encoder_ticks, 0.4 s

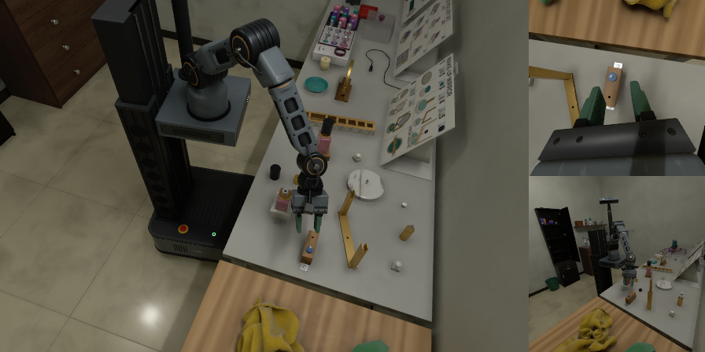R joints 39 43 97 -65 24 -83, 456 -416 906, 12 -58 -81, -98 -18 -1, 41. Torso joints 520. Base. Camera 366 -922 1777, -6 60 -80, 99 16 5
2496,2533,3151,1310,2327,1103,41,520,0,0,2048

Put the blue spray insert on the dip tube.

2508,2617,3031,1376,2344,1032,41,520,0,0,2048
